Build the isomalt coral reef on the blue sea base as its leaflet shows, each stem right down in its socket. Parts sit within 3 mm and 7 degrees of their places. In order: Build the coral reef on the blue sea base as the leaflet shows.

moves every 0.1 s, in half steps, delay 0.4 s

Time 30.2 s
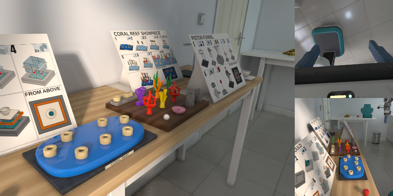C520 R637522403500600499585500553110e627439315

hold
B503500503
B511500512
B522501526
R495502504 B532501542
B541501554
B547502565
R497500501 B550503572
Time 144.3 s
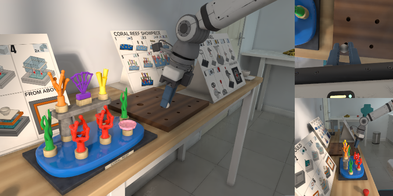C520 R514559399477597513548500588019e589467332

R424540424
R442560444
R470562468
R488552486
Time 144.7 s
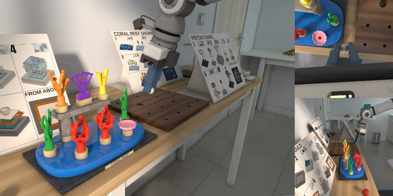C520 R500546384478597513550499587019e590467329

R499528497
hold
hold
R500500500
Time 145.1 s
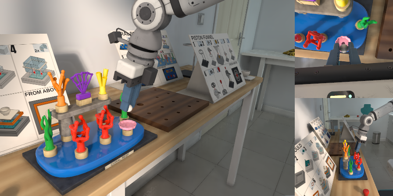C520 R488555372478597513550500587019e582468331

hold
R500502500500502500500
R502506501
R501508503
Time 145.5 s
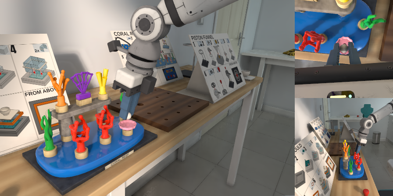C520 R488559372478597513550500587019e581468331

R501510503
R502508501
R501508498
R500508500
R500510500
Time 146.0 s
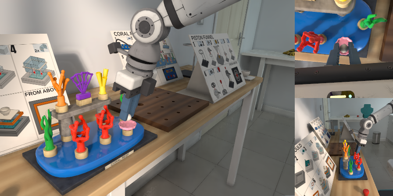C520 R488560372478597513551500586019e580468332

R500510500
R500508500
R500506500
hold
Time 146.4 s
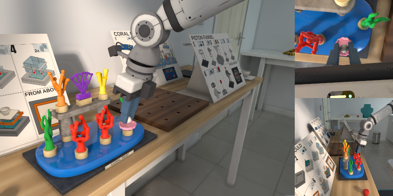C520 R488562372478597513551500586019e580468332

hold
R500500500
hold
R500500500500500500513
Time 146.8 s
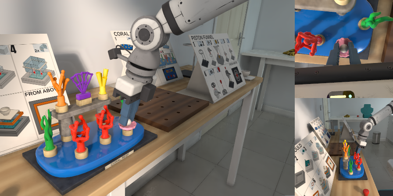C520 R488564372478597513551500586019e579468332

hold
hold
hold
hold
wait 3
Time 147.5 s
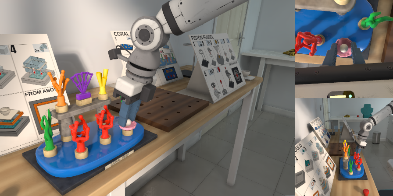C520 R488564372478597513551500586032e579468332

R504488498
R507474497
R510458492
R511448490500500500540
R511438481499500497540
R510430468497500493540
R509420450492500486540
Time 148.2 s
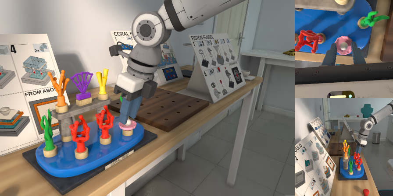C520 R489560371478597513551500586032e580468332

R508414437486500480537
R506416436488500481500
R503426441491500488500
R503444455
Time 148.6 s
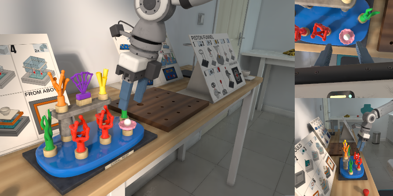C520 R491548367480597512551500586057e586467329

R503464472
R500484488
hold
hold
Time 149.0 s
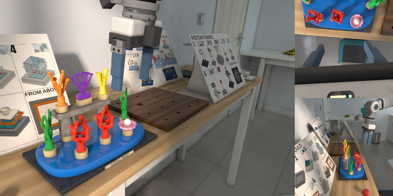C520 R492531354491599505551500586090e587467328

R500500500
hold
hold
hold
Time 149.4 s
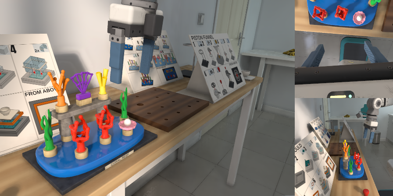C520 R492528352491599505551500586090e587467327

hold
hold
hold
hold
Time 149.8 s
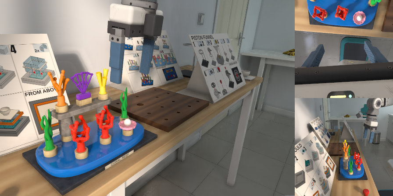C520 R492528352491599505551500586090e587467327

hold
hold
hold
hold
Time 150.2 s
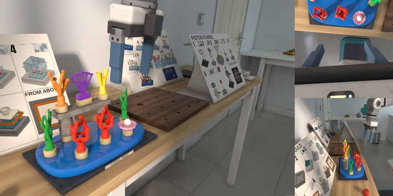C520 R492528352491599505551500586090e587467327

done
